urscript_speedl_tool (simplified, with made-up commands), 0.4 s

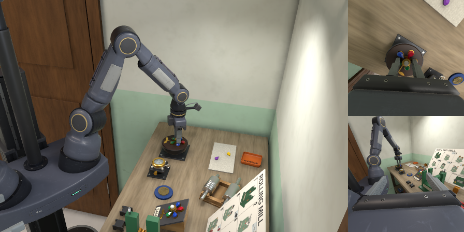R -393 599 526, 69 7 72, 72 1 -70, 110. L 30 799 1138, 0 100 0, 20 0 -98, 33. Camera 876, 1 52 86, 100 -2 0

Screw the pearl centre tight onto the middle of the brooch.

right: speedl(in_tool([0.000, 0.000, 0.000, 0.00, 0.00, 0.00]), a=5)
right: rq_move(0)
left: speedl(in_tool([-0.001, 0.001, 0.001, 0.01, 0.01, -2.02]), a=5)
left: rq_move(179)
